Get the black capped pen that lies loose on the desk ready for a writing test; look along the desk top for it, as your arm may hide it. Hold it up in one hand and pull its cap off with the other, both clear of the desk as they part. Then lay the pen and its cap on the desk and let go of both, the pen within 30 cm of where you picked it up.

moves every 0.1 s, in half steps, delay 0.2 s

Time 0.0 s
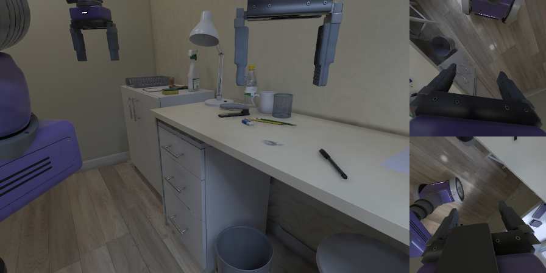C519 R525510332500600500598500481094e464410315 L423501423500600500402500519094e369418376

hold
R510506507
R526512516503500500487
R546522530506498500500
R565530539506498500474
R575538546507498498500
R579540550507496498461
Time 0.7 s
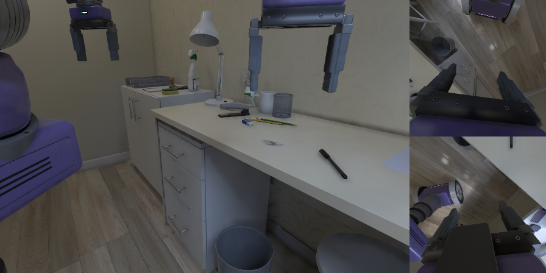C519 R534514338500600503598501482094e474415319 L423501422500600500402500519094e369418376

R579542550507496498500
R578544551507498498474
R579548550507498496500
R578550549507498496500
R574554547507498498500
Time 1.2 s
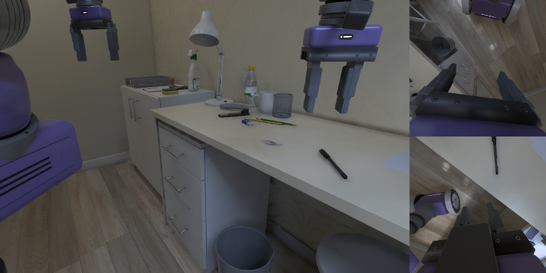C519 R556526351501600509599501485042e493431328 L423501422500600500402500519094e369418376

R572558546507498498500
R563564541507498498500
R553566534506498497500
R538560524
R520548514
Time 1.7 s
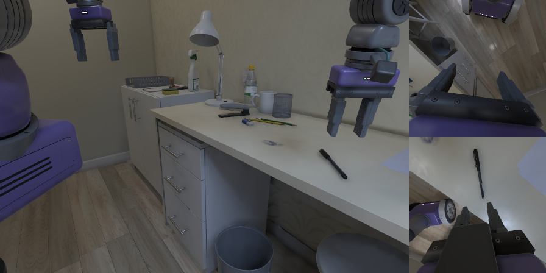C519 R574542363501599515599501487042e507455335 L423501423500600500402500519094e369418376

R509528505501500499500
R501510501
hold
hold
R501502499
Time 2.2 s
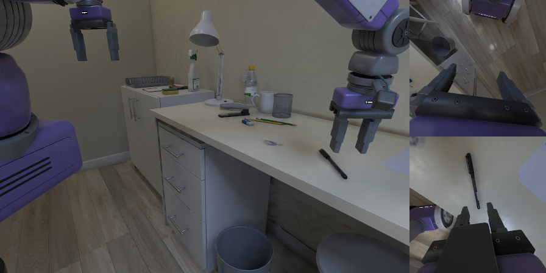C519 R576549365502599516599500487042e509462336 L423501422500600500402500519094e369418376

R500514500
R500528503
R500540503
R500546503
R500542503
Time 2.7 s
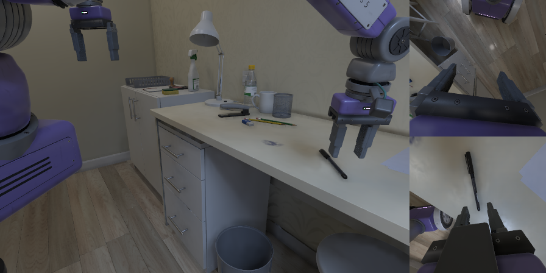C519 R576556365502599516599500487042e510465337 L423501423500600500402500519094e369418376

R500532503500500500460
R500524503500500500460
R500518503500500500460
R500512503
R500504500501500499460
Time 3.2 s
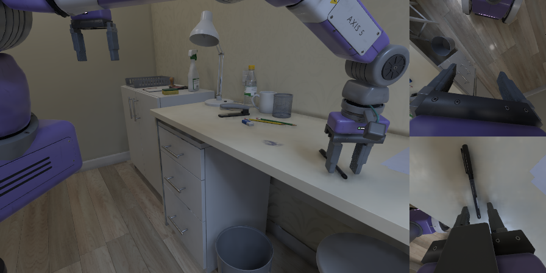C519 R576563366502599516599500487033e511471338 L423501422500600500402500519094e369418376

R500500500
R500498500
hold
hold
hold
R500482500 L513504498496496496500
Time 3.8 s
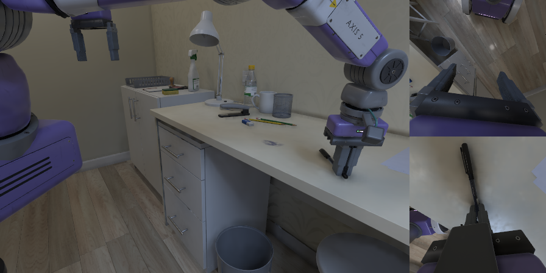C519 R576564366503599516599500487008e511471337 L423501423500600500402500519094e369418376

R500462500499498501500 L531510496491490489487
R493442504499494501500 L545514496488484483500
R486434512500488500500 L555518494485480481474
R477440525500478500500 L562520492482478478500
R467454535500468500500 L566520494482476475461
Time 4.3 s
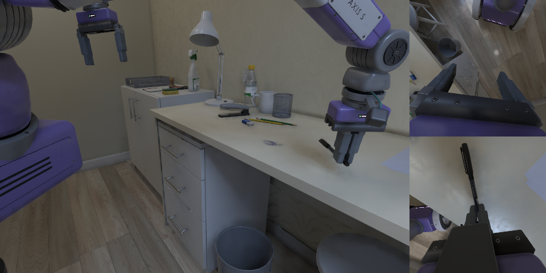C519 R575552367502599516600500492008e509463337 L432504421511599492401512507094e372421380

R463466539500464500500 L568520495482476475500
R463474539500466500500 L566518494482478475476
R463480539500466500500 L566518494482478475500
R464482538500466500500 L565518495481476477500
R464482538499466501500 L566518497481476477500
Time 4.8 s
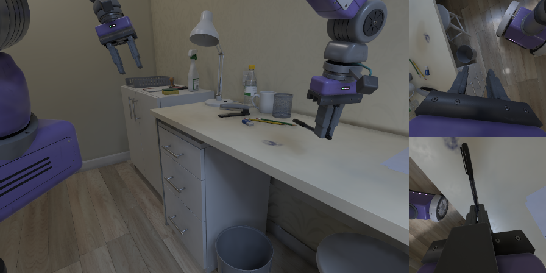C519 R564543378497599516596499526008e505454340 L452510420538590480408534480042e375428387

R464484538499466501500 L566516497484476476500
R464486541500466500500 L565518495484476476500
R464488538500466500500 L565518495482478475500
R463488539500466500500 L568518498482478475500
R463488539499466499500 L571518498482476475500
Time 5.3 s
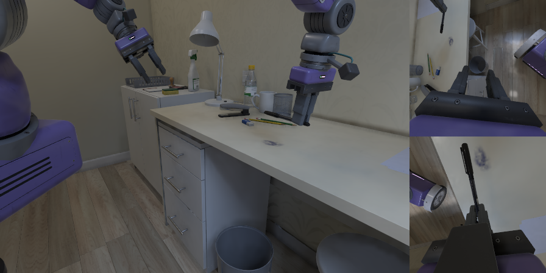C519 R555539388492599513585500553008e502450344 L468514418559577477423546457042e378436394

R464488538499466499500 L572518496482476475500
R464488538500466500500 L572520496481476477500
R466488539500466500500 L578522496484478476500
R466488539500466500500 L581524496484478476500
R467488535500468500500 L585526495484478476500
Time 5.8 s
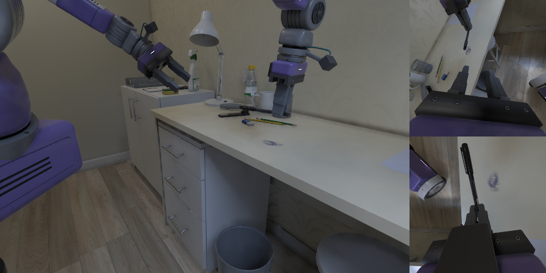C519 R546536398489599510563499577008e499448348 L488520418579558480446551433042e382450401

R471490531500472500500 L583528496485480481500
R477492525500478500500 L568524495491488486500
R485494516500484500500 L547518494
R492496509 L524510495500498497500
hold
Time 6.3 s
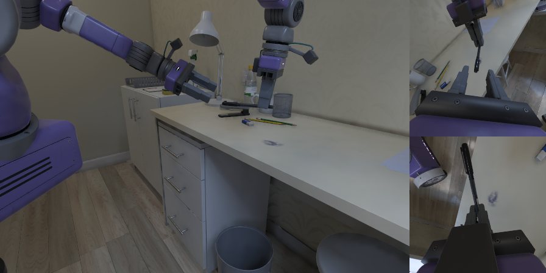C519 R539533406488599507543499590008e497448352 L507526417589544486463550422042e391468403

hold
hold
L511504500
L523510496
L532514495
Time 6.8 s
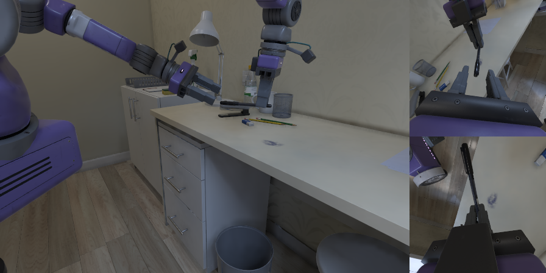C519 R538533406487599507543499590008e497448352 L509527416589544487464550421042e392470402

L537516493
L532514495499500499500
L525512496499500499460
L520508499500500500460
L516508498501500499460
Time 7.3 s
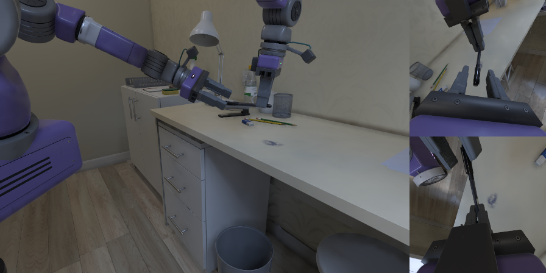C519 R538533406487599507543499590008e497448352 L517531415589543486464550421042e401476397

L508504497501500499467
hold
hold
hold
hold
hold
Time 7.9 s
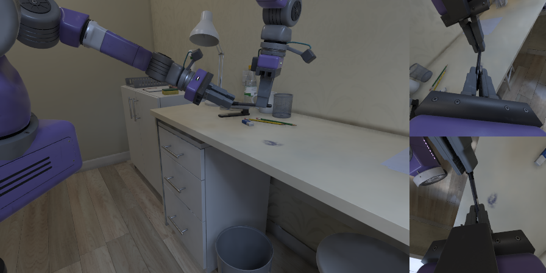C519 R538533406487599507543499590008e497448352 L519532415589543487464550422012e403478395

L493500504
L487500507
L482500510
L478502512
L471502516
R515498492498502496500 L464502521
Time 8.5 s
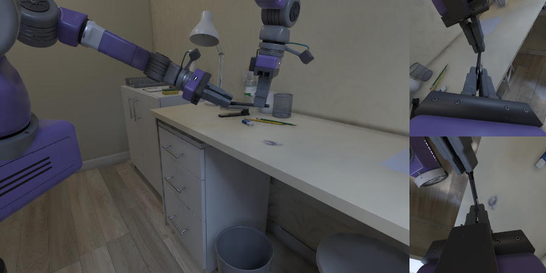C519 R536533407486599507542500591008e497448352 L517531415589543486464550422012e401477397

L460500522
L467502515
L472502512
L482500508
L490500505
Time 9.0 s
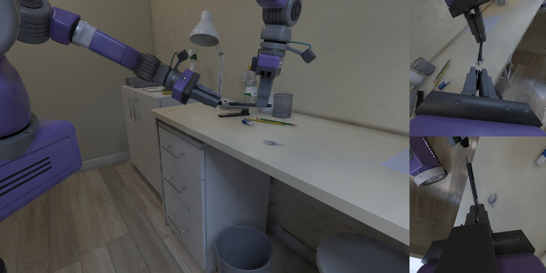C519 R538533406487599506543500590008e497448352 L508532420589543487464550421012e393475403

hold
hold
hold
R504506498500504500500 L502504504496494502500
R508512497500508500500 L503508511490486502500
R513518495501512501500 L503514517486478500500
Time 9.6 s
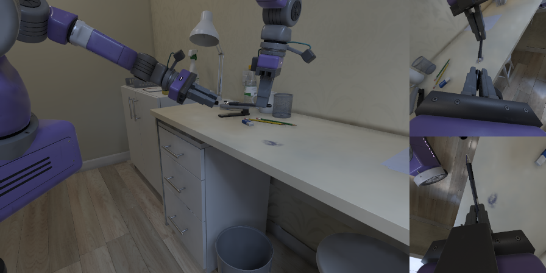C519 R538533406487599506543500590008e497448352 L507532421589543487464550421012e392474404

R517522494501516501500 L502516521483474501500
R520528491500520500500 L504518523482472502500
R522530491500524500500 L505518524482470502500
R522536491500524500500 L505518524480468501500
R522542491501522501500 L504518525480468501500
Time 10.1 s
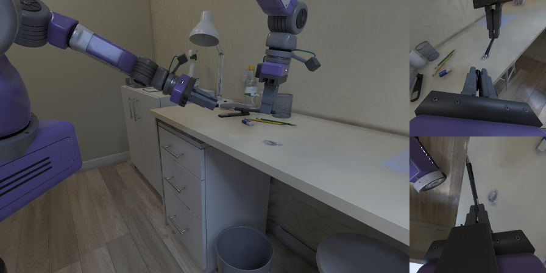C519 R543539404488599508556500583008e500452352 L508536426590543500483537409012e391478405

R521552492501522501500 L504520525480470501500
R518558492500520500500 L504522525480470501500
R513556495500514500500 L505524524482468502500
R506550497500508500500 L505526524482468502500
R503540500 L504530525480470501500
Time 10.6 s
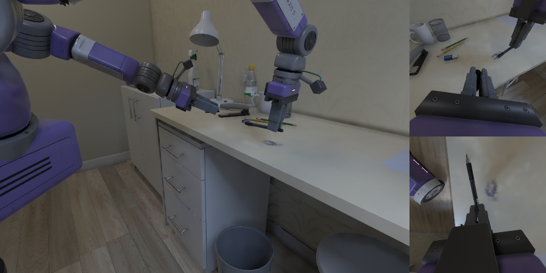C519 R548554402489599511572500570008e503462353 L509542433586547520513517402012e390488405

R501530501 L504536525480470501500
R499522501 L508548524483472501500
R500516500 L509556520486476500500
R500516500 L509550514492486500500
R500514500 L507540510
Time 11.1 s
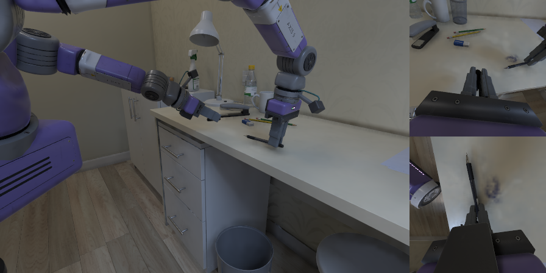C519 R548561402489599511573500568008e504467354 L510552439579551533537502407012e397498399

L507530504500498500500
R500502500 L504522501
L503512500
hold
hold
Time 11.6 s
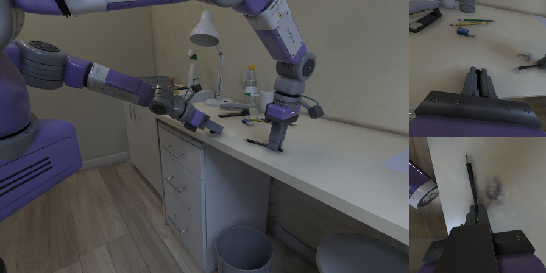C519 R548564402489599511573500569008e504468354 L512561441578552535542500409012e402503394

hold
R500500500500500500528 L499500501500500500524
hold
L500500500
hold
hold
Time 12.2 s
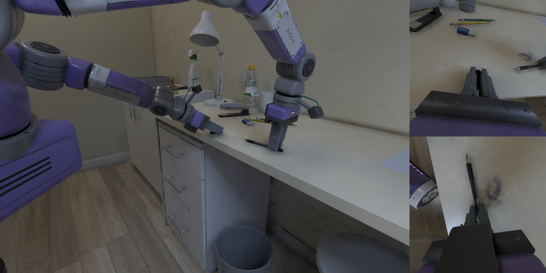C519 R549564402489599511573500569024e504468354 L512561441578552535541500409012e402503394

hold
hold
hold
R500490500 L499492499
R500476500 L494480497
R501456499500500500514 L487464496500500500514
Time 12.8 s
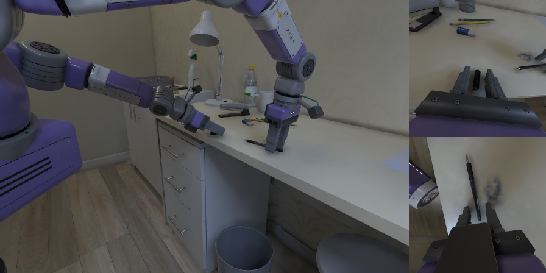C519 R549563402489599511573500569036e504468354 L512561441578552535541500409036e401503394

R503440497 L481452493
R503428497500500500529 L477442489500500500529
R503422497 L470438485
R504424496499500501525 L467440485500502500533
R504430496 L470448485
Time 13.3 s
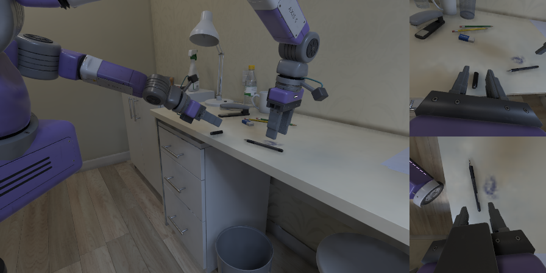C519 R549546402490599512573500568065e502458352 L506548438577552536542500409061e390495404

R504444496500500500515 L477460489499500501519
R503458497 L483470492
R501476499 L489480495
R500490500
hold
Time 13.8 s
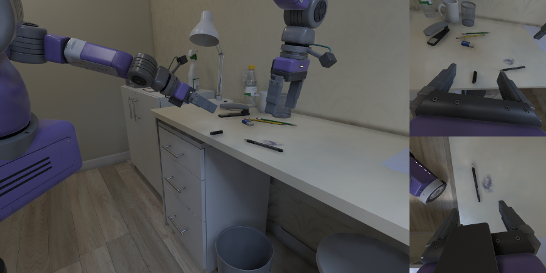C519 R550533401489599511573500568094e500451350 L501538436577553535541500409094e383488409

hold
hold
hold
hold
hold
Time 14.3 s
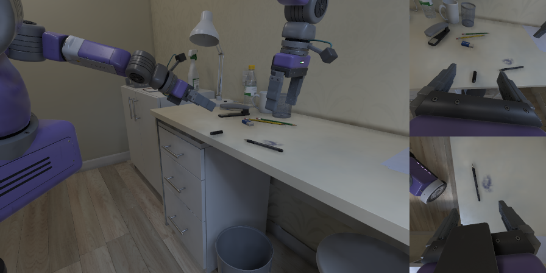C519 R550532401489599511573500568094e500451350 L500537435577553535541500409094e383488409

hold
hold
hold
hold
hold
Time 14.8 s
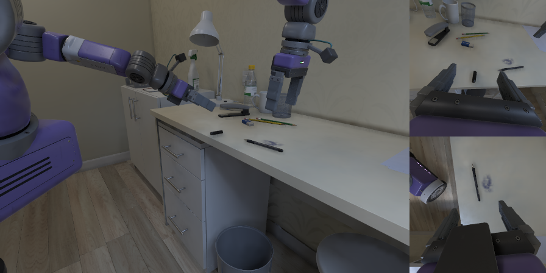C519 R550532401489599511573500568094e500451350 L500537436577553535541500409094e383488409

done
